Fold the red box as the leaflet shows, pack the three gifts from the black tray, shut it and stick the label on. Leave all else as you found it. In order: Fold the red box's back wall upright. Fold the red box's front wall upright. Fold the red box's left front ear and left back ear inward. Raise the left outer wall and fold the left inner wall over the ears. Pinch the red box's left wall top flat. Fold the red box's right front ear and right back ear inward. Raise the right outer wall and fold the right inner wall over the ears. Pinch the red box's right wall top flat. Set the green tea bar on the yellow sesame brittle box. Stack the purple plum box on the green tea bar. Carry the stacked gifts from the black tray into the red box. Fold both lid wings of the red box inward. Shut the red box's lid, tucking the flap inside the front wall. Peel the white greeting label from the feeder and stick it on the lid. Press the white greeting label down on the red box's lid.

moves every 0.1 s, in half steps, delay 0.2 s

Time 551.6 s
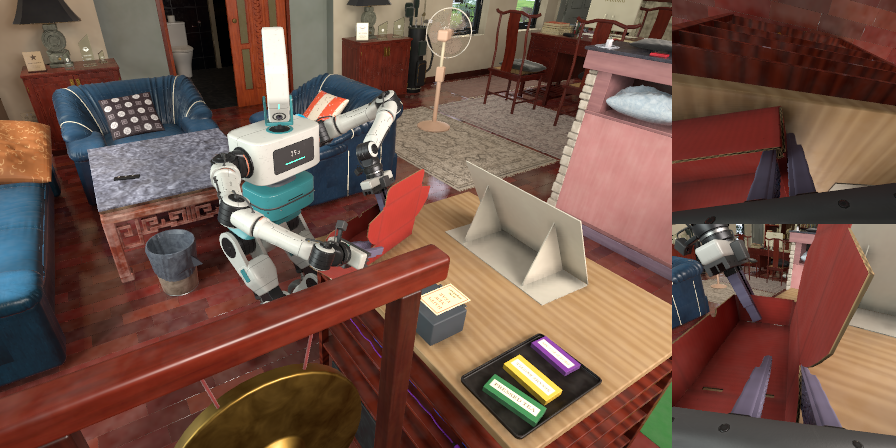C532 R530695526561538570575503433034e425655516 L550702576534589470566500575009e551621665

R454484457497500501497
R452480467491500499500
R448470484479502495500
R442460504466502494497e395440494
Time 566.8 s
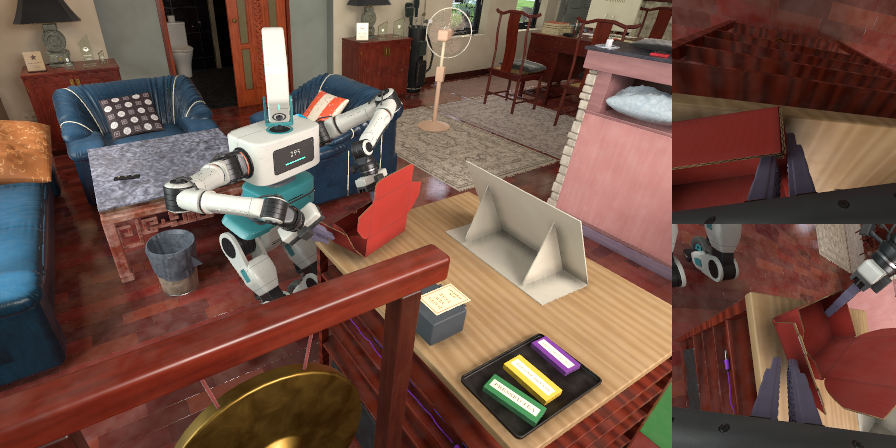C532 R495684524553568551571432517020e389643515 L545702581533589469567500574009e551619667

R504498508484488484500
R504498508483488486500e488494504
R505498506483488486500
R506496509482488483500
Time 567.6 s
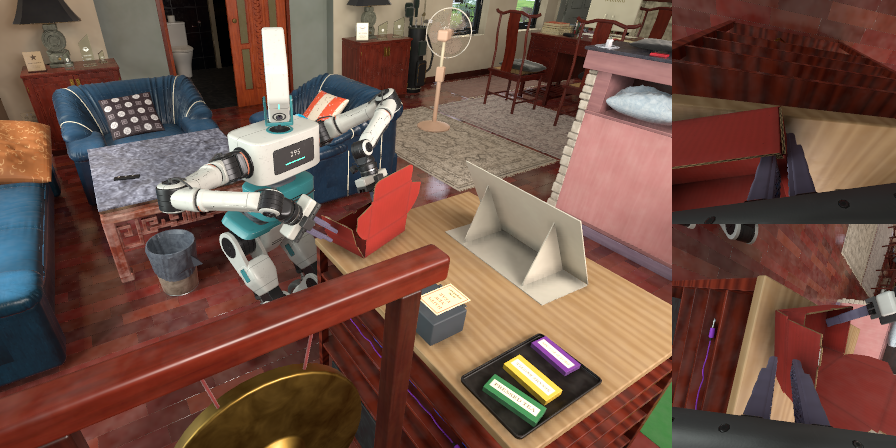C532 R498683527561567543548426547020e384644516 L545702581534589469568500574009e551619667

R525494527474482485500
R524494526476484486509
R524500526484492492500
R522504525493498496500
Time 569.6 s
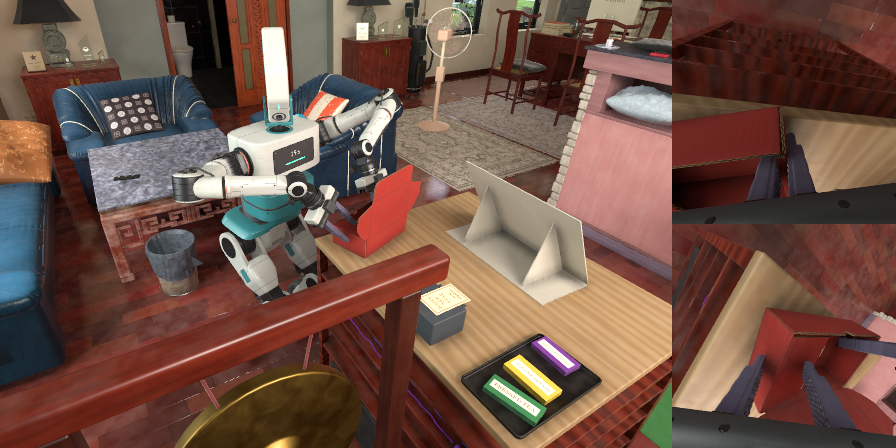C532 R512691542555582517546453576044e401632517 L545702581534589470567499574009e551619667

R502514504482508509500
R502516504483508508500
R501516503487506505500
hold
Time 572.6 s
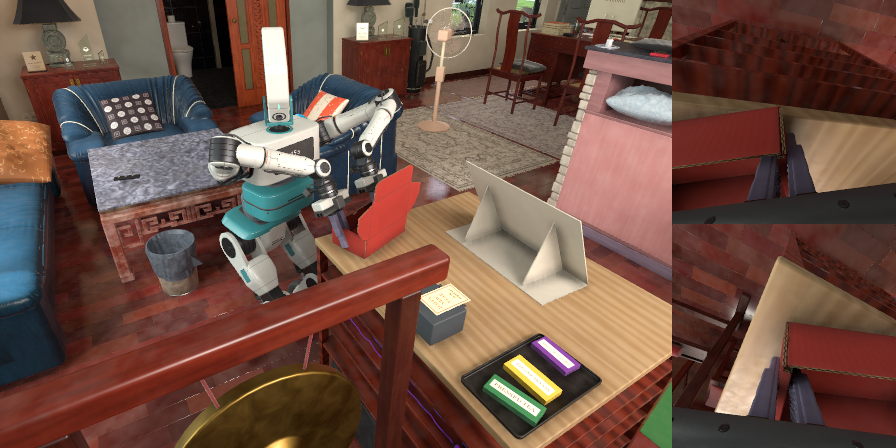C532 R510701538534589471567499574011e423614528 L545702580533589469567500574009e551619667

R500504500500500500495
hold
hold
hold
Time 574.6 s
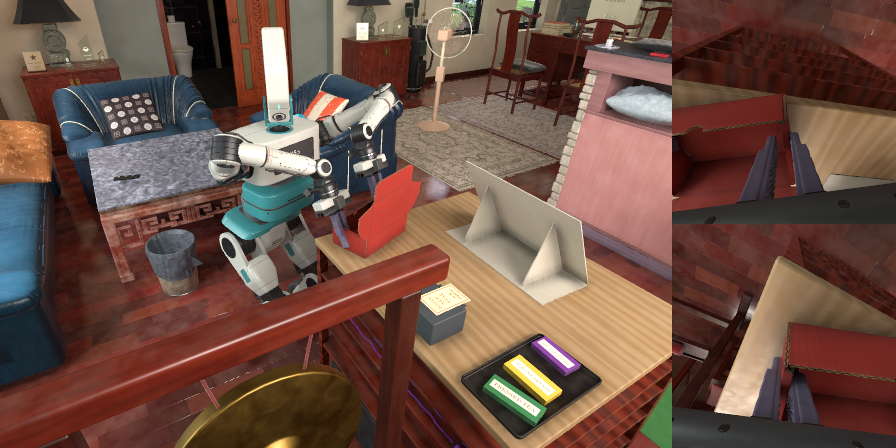C532 R510702538534589470567499574009e423615528 L542686581526592471567504574020e549616671

R505504513494498505508 L449468400491508542500e498520436
R513502523494494508508 L429478380484510538497e492524422
R522502535497492508508 L408488365478512536500e488530414
R505502503501500498508 L501508513499500497500e504498515
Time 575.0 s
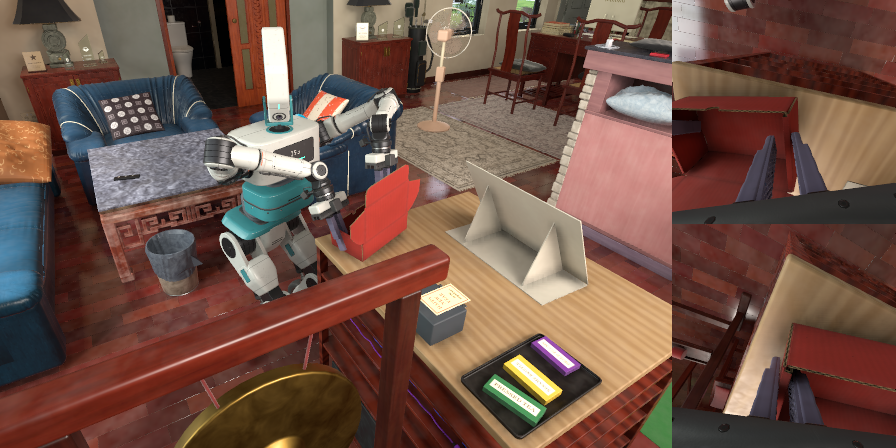C532 R506702533534589469570498571016e418616526 L541678569502597475565517574027e549619660

R513500506501498496508 L506520545500496493497
R510502507494500505497 L500516514493496503507
R506502502496500507497 L500506493493498507497
L499502497
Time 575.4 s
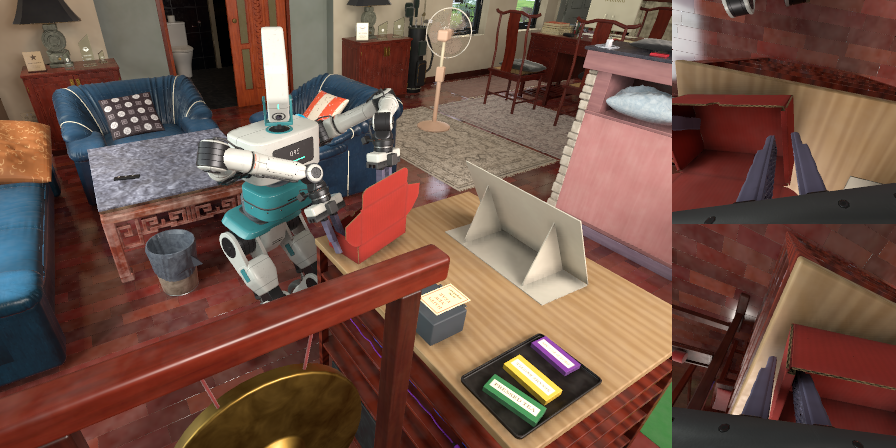C532 R507702533537588471570495571022e418616526 L541679571505597478566513574030e548618661

hold
hold
R500500500501500498497
R498500499501500498497 L500500500500500500497
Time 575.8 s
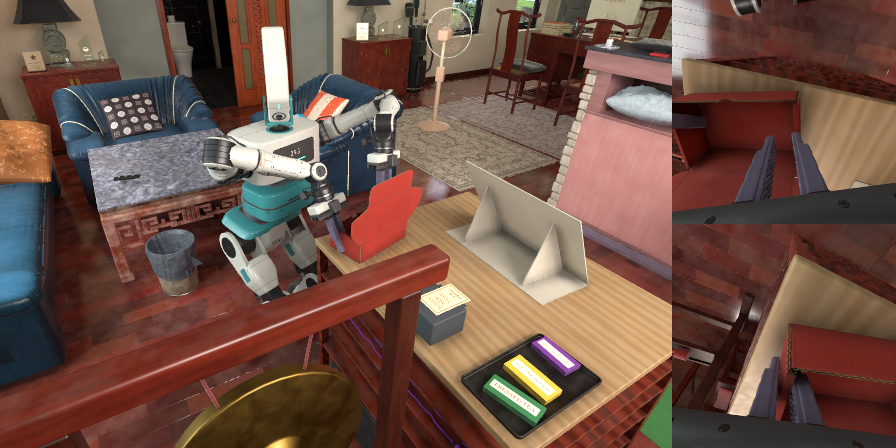C532 R507702533534589470570497571018e419615526 L541679571503597476565516574027e549619662

hold
R500500500500500500497
hold
R500500500499500502495 L498498492498502503500
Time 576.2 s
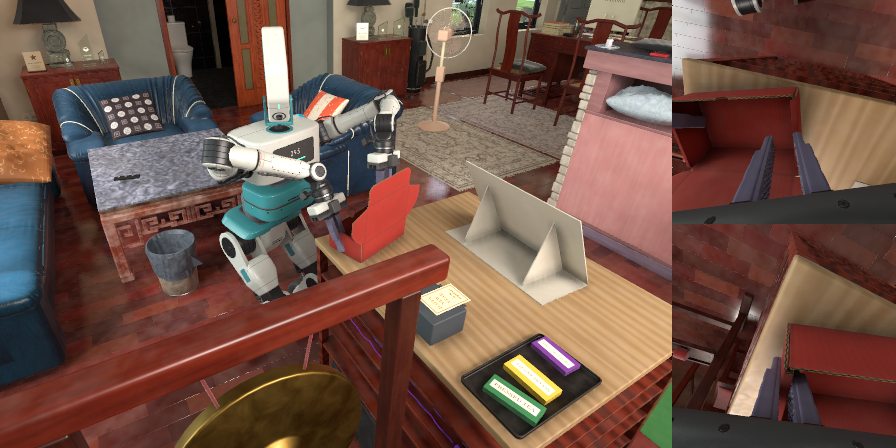C532 R507702533535589470570497571009e418615526 L541679571503597475565517574027e549619662

R499498497497500505484 L493496468491506513476
R499498497496500507500 L486494449485510522500
L488494458490510518500
R500500500499500502500 L494496481496504507500
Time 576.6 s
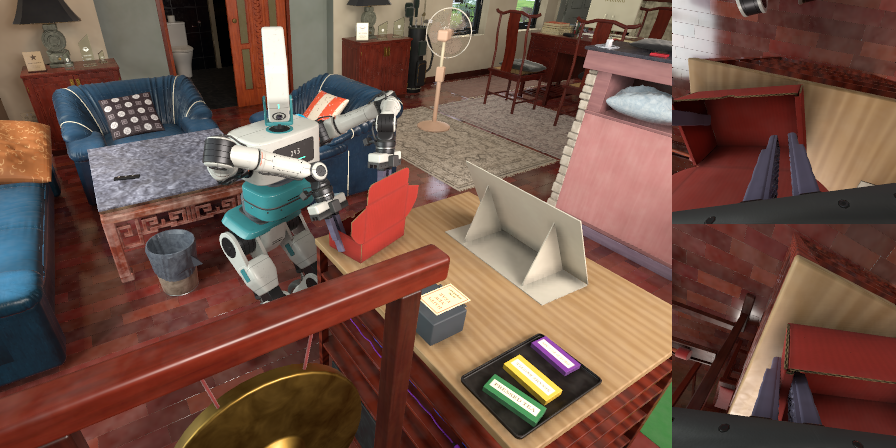C532 R507702533533589468570500571009e420614527 L540679566496596471566524571000e551622659

L498500496
hold
R500500500500500500508 L498500496
R500502500 L481498468497504508500
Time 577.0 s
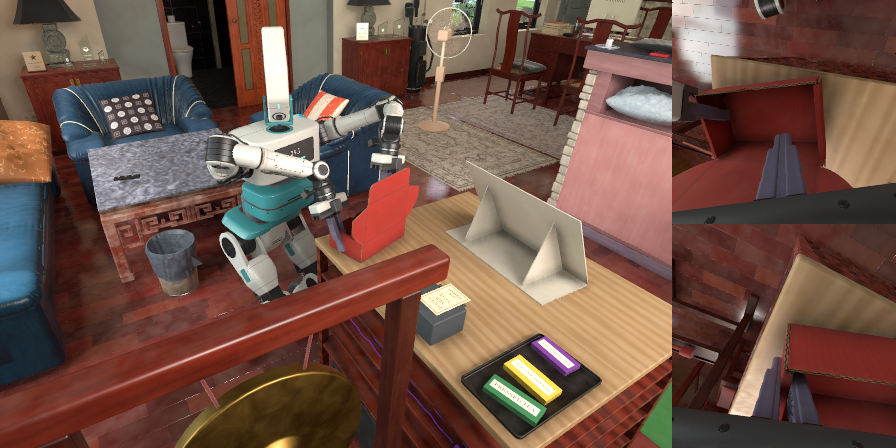C532 R507702533532589468570501571008e421614527 L539678562490594468567530568000e551623658

L464494435493508514500
L456496422493506514500
L450498425494504508500
L446502430495502504500
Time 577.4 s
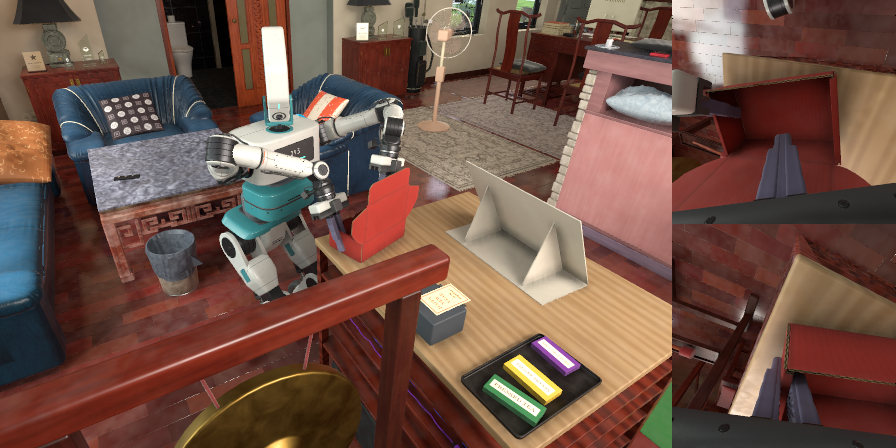C532 R507702533532589468570501571009e421614527 L534677553482592466567537565000e548626648

L446506437
L451512445500500500500e461500447
L454518450e462504453
L457522456e468510459
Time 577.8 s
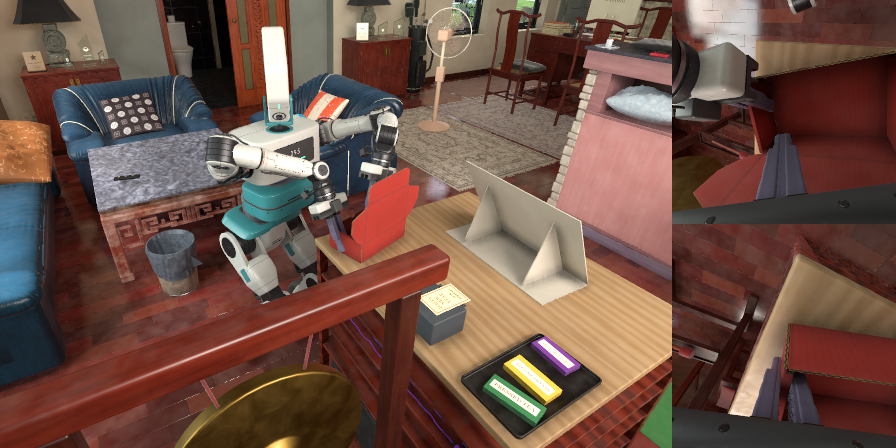C532 R507702533532589468570501571009e421614527 L521679536479591465566540563000e540628634

L463526463e472512466
L475526476
L489526488
L498526496
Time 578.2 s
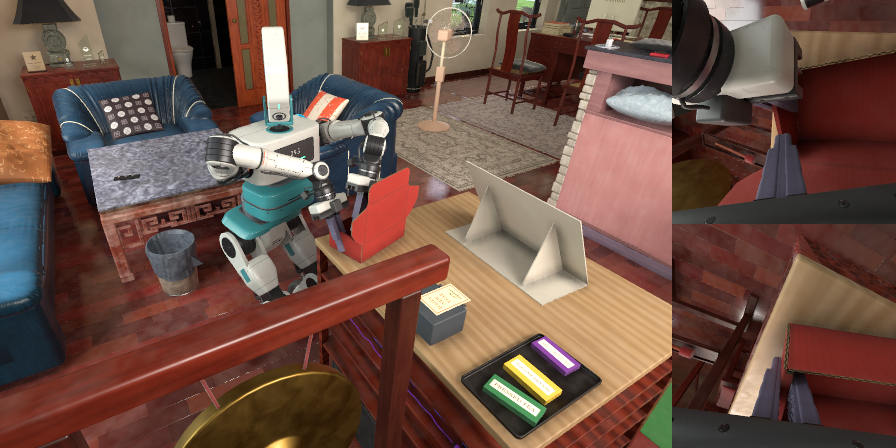C532 R507702533532589468570501571009e421614527 L513683528479591465566540563000e534630627

L500528500
R500500500500500500508 L502536501
L502546501
L502548501
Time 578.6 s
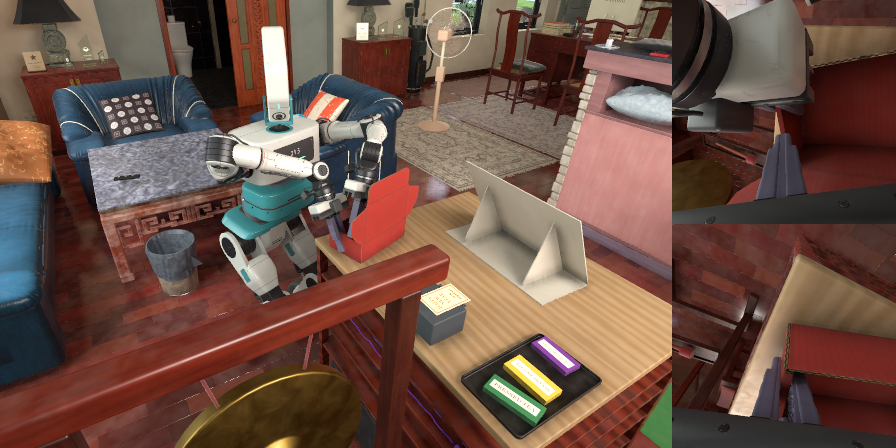C532 R507702533532589468570501571009e421615527 L512686528478590463566542563000e535632627

R500500500499500502510
R500500500499500502505 L502548501
hold
hold
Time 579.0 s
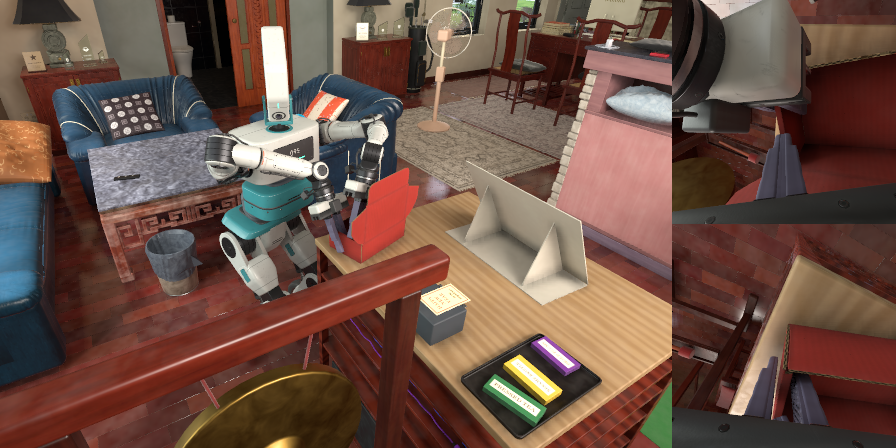C532 R506702533532589467570501571019e421614527 L512686528477590462565543562000e536632627

hold
hold
hold
hold
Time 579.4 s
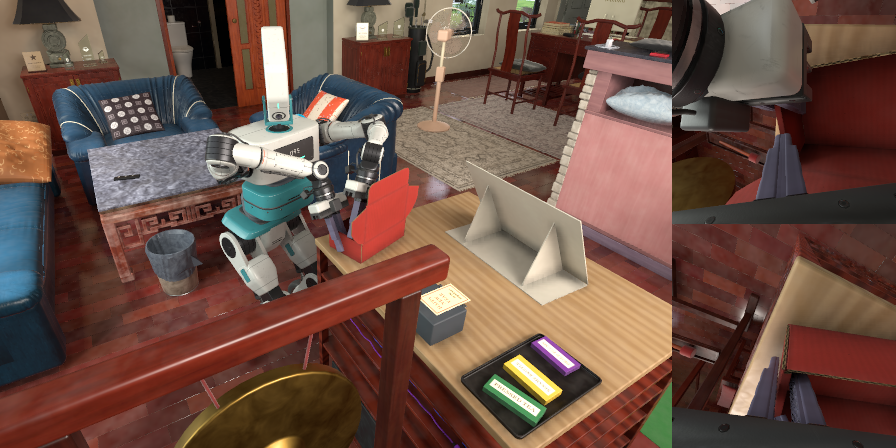C532 R506702533532589467570501571014e421614527 L512686528477589461565543562000e536632627

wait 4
R504504493
R504506493
R503506495
hold
hold
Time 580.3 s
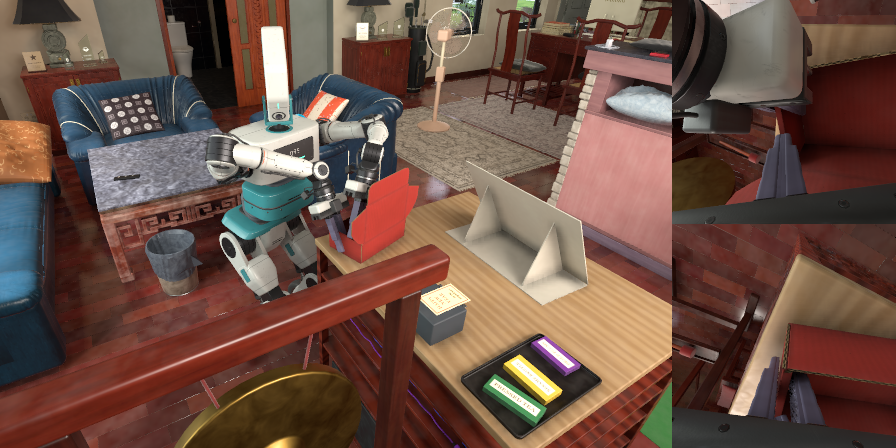C532 R507702533532589467570501571014e421615527 L512686528477589462565543562000e536632627

R502502497502500501497 L502532501
L502514501
L502496501
L502480501
R500500500 L503478502
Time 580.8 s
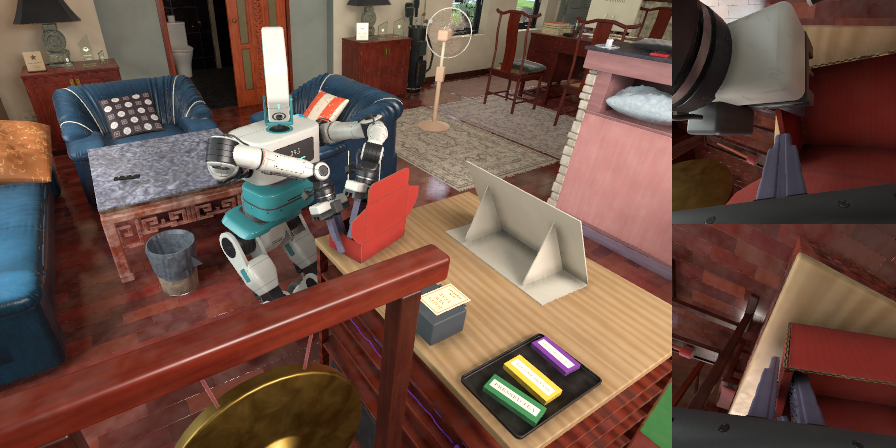C532 R507702532532589468570501571011e421615527 L512686528478591464566541563000e534632626

R500500500500500500497 L504490505498502499500
hold
L502502501
L498512499
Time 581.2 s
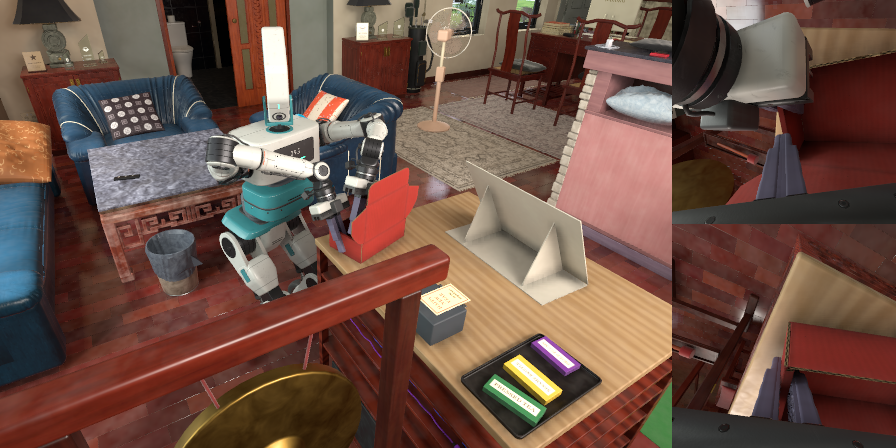C532 R507702532532589468570501571009e421615527 L513683528478591464567541562000e534630627

L499522497
L499526497
L498522499
L500526500
